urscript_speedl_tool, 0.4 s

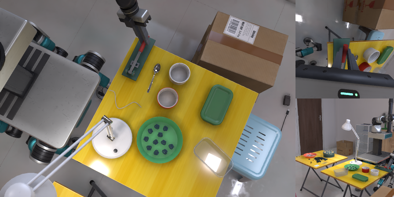R -11 1083 471, 30 89 -35, 81 -44 -40, 17. Camera 1126, 0 98 19, 100 0 0

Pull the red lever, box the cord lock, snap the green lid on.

speedl(in_tool([-0.038, 0.021, -0.047, 0.07, 0.41, 0.22]), a=5)
rq_move(255)
